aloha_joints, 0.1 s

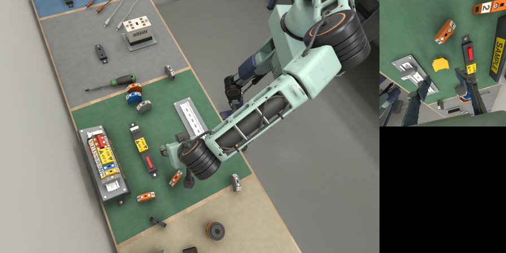R joints -66 70 -36 61 13 69 115, 492 369 86, 12 -41 -90, 96 27 1, 74. Torso joints 414. Base. Camera 533 599 803, -12 -38 -92, -99 9 9
[-1.145, 1.215, -0.631, 1.059, 0.226, 1.203, 2.013, 0.53, 0.414, 0.000, 0.000, 0.000]

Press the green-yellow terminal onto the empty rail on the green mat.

[-1.162, 1.265, -0.649, 0.994, 0.200, 1.257, 2.046, 0.53, 0.414, 0.000, 0.000, 0.000]
